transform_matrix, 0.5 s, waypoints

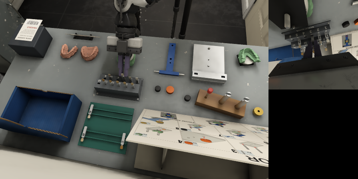R 695 -191 62, 69 -14 -71, 21 98 0, 8. Base. Camera 1018 -112 609, -42 -7 -90, 2 100 -9
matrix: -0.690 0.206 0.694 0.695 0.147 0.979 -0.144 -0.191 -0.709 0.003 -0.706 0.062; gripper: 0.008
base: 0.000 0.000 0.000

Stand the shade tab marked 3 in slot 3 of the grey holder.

matrix: -0.690 0.205 0.694 0.695 0.147 0.979 -0.143 -0.191 -0.708 0.003 -0.706 0.049; gripper: 0.000
